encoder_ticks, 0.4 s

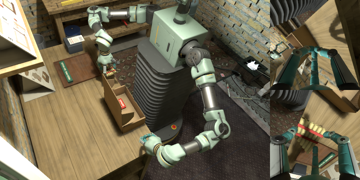R joints 83 36 -85 121 122 -114 121, 414 -135 929, 1 0 -100, 100 1 1, 71, tips 0 -62 149, 29 17 148, -29 18 148. L joints 28 65 -25 86 147 -108 -49, 422 371 893, -2 -71 -71, 2 71 -71, 0, tips 0 6 146, 7 -6 147, -7 -6 147. Torso joints 360. Base. Camera 732 675 1860, -35 -50 -79, -87 49 7
2988,2462,1080,3426,3438,745,3428,71,0,-62,149,29,17,148,-29,18,148,2367,2782,1768,3025,3716,817,1491,0,0,6,146,7,-6,147,-7,-6,147,360,0,0,2048

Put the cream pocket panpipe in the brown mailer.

3031,2214,1016,3442,3429,794,3690,56,0,-48,150,25,8,146,-26,12,147,2363,2780,1770,3024,3713,820,1487,0,0,2,145,3,-3,145,-1,-3,144,363,0,0,2048
